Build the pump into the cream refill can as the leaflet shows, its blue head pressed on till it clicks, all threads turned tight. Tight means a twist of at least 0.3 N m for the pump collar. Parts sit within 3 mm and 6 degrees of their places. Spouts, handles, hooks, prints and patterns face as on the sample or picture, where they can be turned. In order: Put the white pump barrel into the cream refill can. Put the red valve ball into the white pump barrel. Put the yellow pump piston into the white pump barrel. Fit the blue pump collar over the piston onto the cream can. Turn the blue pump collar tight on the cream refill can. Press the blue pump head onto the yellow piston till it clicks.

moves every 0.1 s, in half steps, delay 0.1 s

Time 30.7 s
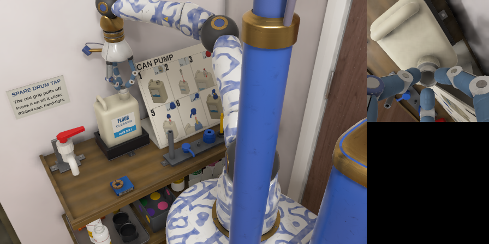C536 R448637493500600501554499584019t500482647i515509647m484509647e520586458

R525484492509510505500t500498500i502501500
R542490488513516510500
R555494487517520515500
R557496486517524517500
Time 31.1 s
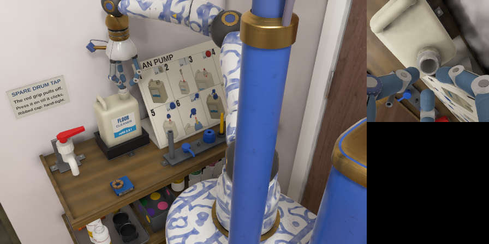C536 R451635492497600506558497582023t500480647i517510647m483510647e528582456

R555500487518526519500
R553502488518526519500
R551504488516528518500
R550506491516528518500e567472452
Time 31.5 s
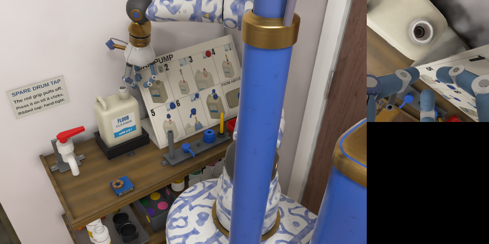C536 R463634489486596523573495568024t500480647i517510647m483510647e549575450

R549508494514528518500
R549508494513530516500
R550510495510532515500
R550512495506532515500
